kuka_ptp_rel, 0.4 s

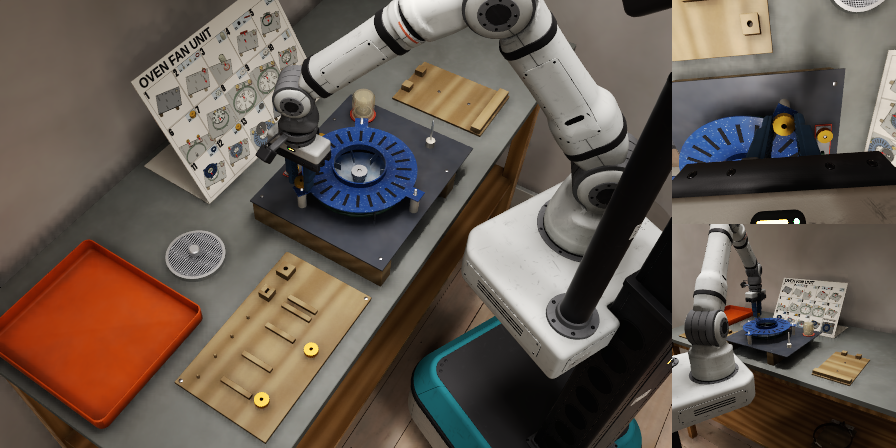R joints -49 31 101 0 48 -67, 411 409 139, 0 0 -100, 90 44 0, 25. Torso joints 493. Base. Camera -401 826 1170, 52 -32 -79, -52 -85 0

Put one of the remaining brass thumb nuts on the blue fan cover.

PTP_REL {A1 0.01, A2 0.80, A3 0.22, A4 0.00, A5 -1.02, A6 -0.02}
GRIP(13.4)
